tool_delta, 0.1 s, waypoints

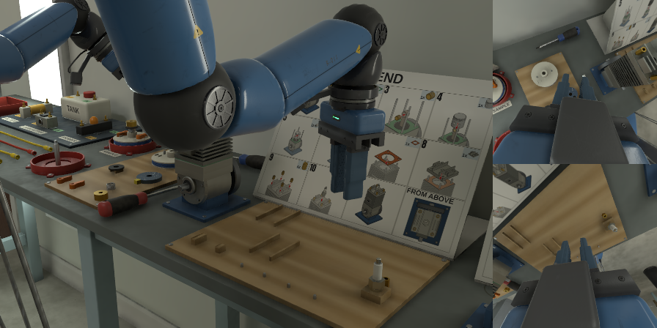R 147 289 764, -1 100 0, 42 0 -91, 22. L -199 225 1155, 65 74 15, 23 0 -97, 24. Base. Camera 415, 0 31 95, 100 0 0

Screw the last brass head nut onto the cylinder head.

R516543527500500464500 L500500500500499499500 B500500500
